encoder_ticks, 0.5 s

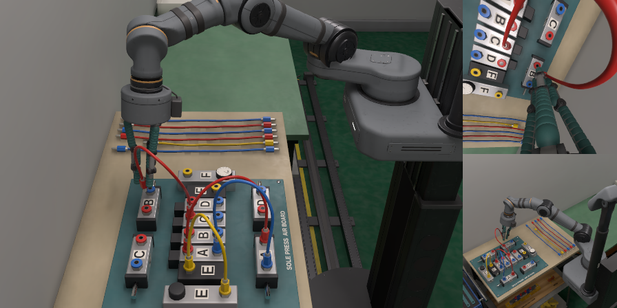R joints 17 -50 54 48 -14 80 -150, 635 290 128, 7 21 -97, 37 90 22, 17. Torso joints 862. Base. Camera 453 1197 853, 0 -81 -59, -100 0 1
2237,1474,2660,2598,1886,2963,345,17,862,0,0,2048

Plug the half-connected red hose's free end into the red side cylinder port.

2229,1424,2736,2528,1989,2848,387,0,863,0,0,2048
